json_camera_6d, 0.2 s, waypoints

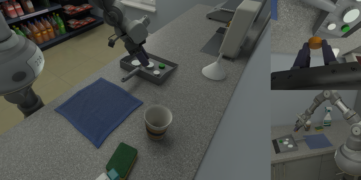R 43 -127 692, 51 62 59, 4 -70 71, 32. Camera 1440, 0 -71 -70
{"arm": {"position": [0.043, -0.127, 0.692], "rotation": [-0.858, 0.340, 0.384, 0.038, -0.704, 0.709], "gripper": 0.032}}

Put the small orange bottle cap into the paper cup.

{"arm": {"position": [0.049, -0.077, 0.630], "rotation": [-0.857, 0.324, 0.401, 0.066, -0.702, 0.709], "gripper": 0.027}}
